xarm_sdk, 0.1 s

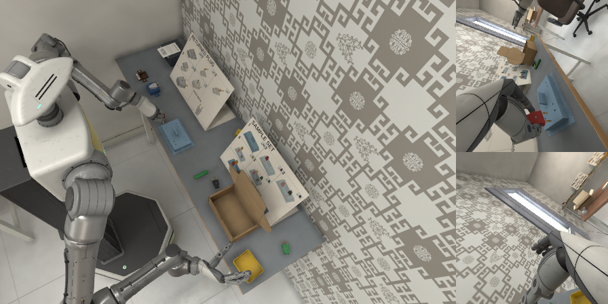R 393 -546 221, 100 3 9, 2 -99 12, 104, tips 9 -10 133, 25 112 135, 7 113 135, -11 113 131. L 422 231 95, 58 3 -81, -23 97 -12, 13, tips 15 -29 134, 16 -70 135, 7 -48 68, -11 -46 60. Base. Camera 184 -635 1386, 30 37 -88, 86 -50 8
right.set_servo_cartesian([392.6, -545.5, 220.7, 52.5, -81.5, 128.8])
right.set_gripper_position(850)
right.move_thumb(8.8, -10.0, 133.1)
right.move_index(24.9, 112.2, 134.9)
right.move_middle(6.5, 112.7, 135.3)
right.move_ring(-11.4, 113.1, 131.3)
left.set_servo_cartesian([422.1, 231.4, 95.4, -171.3, 34.5, -161.7])
left.set_gripper_position(110)
left.move_thumb(15.1, -29.3, 133.8)
left.move_index(16.3, -69.5, 135.3)
left.move_middle(7.4, -48.4, 68.0)
left.move_ring(-11.1, -46.2, 60.1)
base.move(0.0, 0.0, 0.0)

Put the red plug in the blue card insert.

right.set_servo_cartesian([392.7, -545.6, 220.5, 52.7, -81.5, 128.5])
left.set_servo_cartesian([409.0, 218.9, 95.5, -175.9, 43.7, -170.6])
left.set_gripper_position(0)
left.move_thumb(15.1, -43.3, 130.8)
left.move_index(18.3, -54.5, 131.3)
left.move_ring(-11.2, -46.2, 60.1)
base.move(0.0, -0.1, 0.0)
